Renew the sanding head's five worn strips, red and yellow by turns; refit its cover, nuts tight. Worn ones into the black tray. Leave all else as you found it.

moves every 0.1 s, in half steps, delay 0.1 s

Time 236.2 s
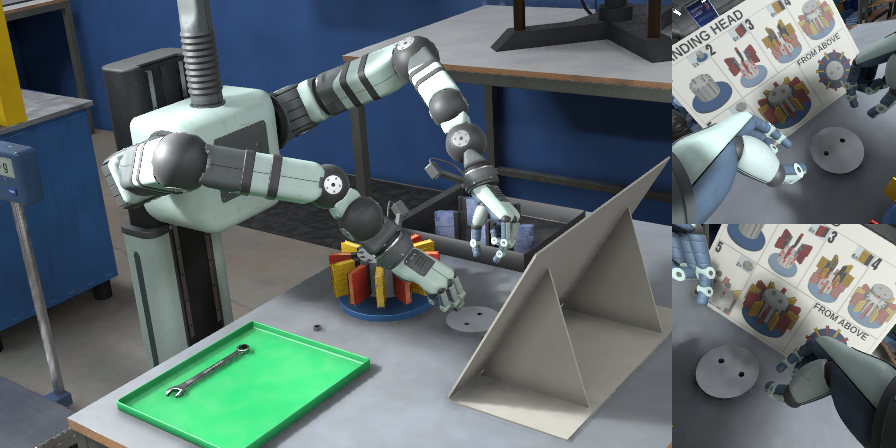C522 R531680603524593528576500435008t513525603i513554604m505537561r492534555e434609603 L553673629475593474426499567017t513483604i513443605m505463562r492466555e532607725

R498504504t500496501 L500528500t500498500i499498500m499500500r500500501
R497502502 Lm500500501r500500501
hold
hold
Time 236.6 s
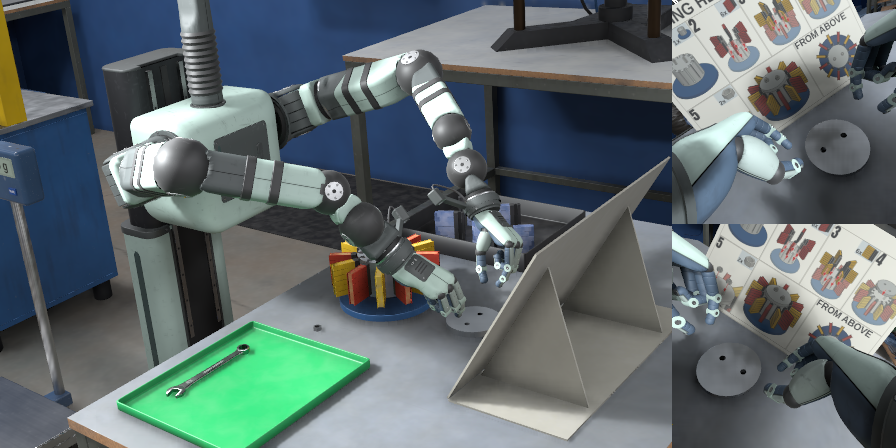C522 R531682603525593528576499435013t513521605i513557605m505537562r492534555e434611602 L554681628475593472424500565011t513478604i513445605m505463562r492466555e533612722

hold
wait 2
R499498503
R500498504 L498498504
hold
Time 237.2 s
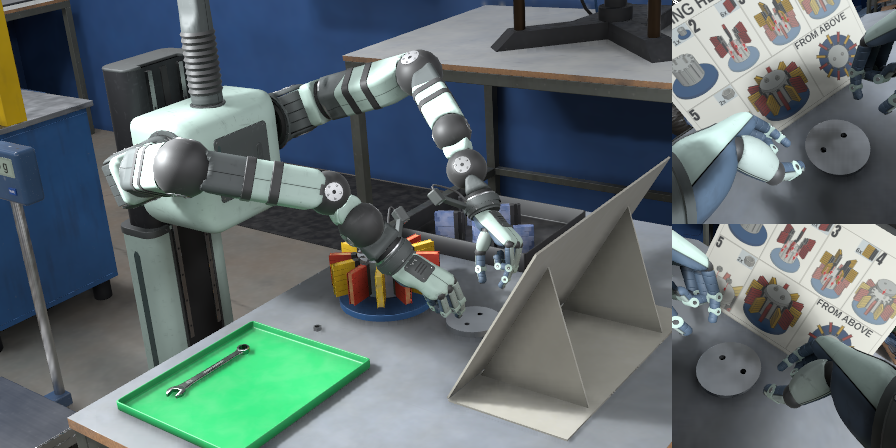C522 R531682603525593528576499435014t513521605i513558605m505537562r492534555e434611602 L554681628476593472424500565015t513480604i512442605m505463563r492466556e533612722

L499498503
R498498501
hold
Rr500496499
hold
Rr500496500
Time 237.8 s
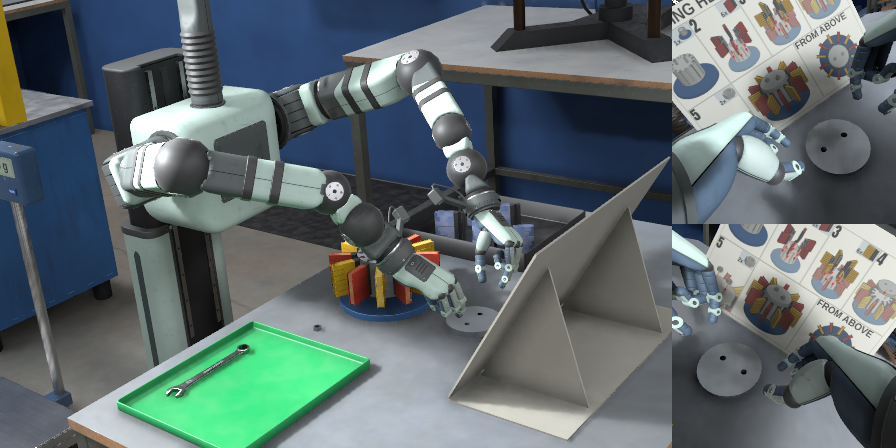C522 R531682604525593528576499435014t513521605i513558605m505537562r492533555e434611603 L554681628476593472424500565015t513480604i512442605m505463563r492466556e533612723

Rr500497501
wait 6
Lr500505499
hold
Lr500504500
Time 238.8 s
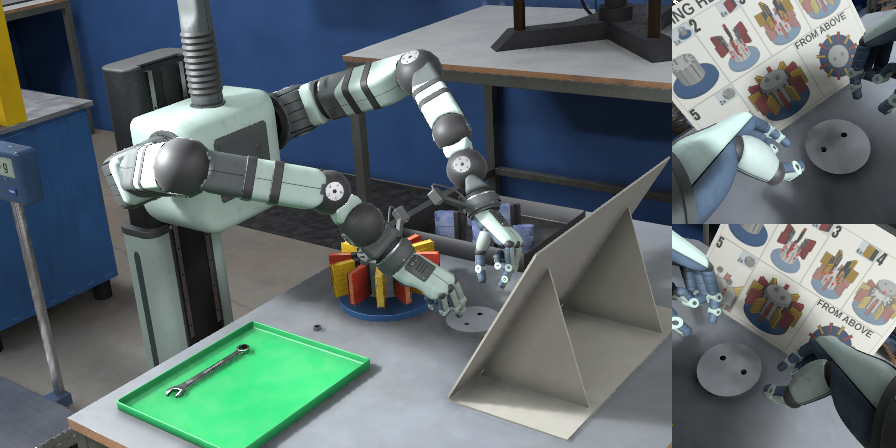C522 R531682604525593528576499435014t512521605i513558605m505537562r492528556e434611603 L554681628476593472424500565015t513480604i512442605m505463563r492467556e533612723

Lr500502501
hold
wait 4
R500508504 L497510499
R504520507 L494522499
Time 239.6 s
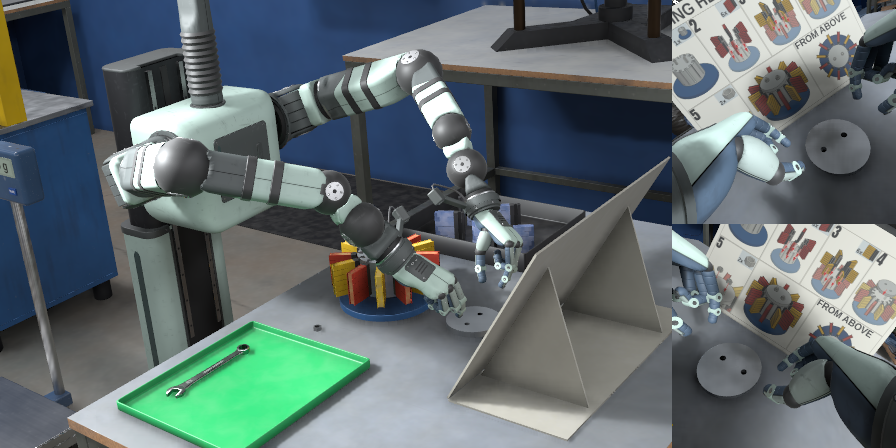C522 R531682604525593528576499435014t512521605i513558605m505537562r492528556e434611603 L554681628476593472424500565015t513480604i512442605m505463563r492472556e533612723

R508536509 L492536495
R509542511 L491542494
R505538508 L492536495
R503526505 L493524497
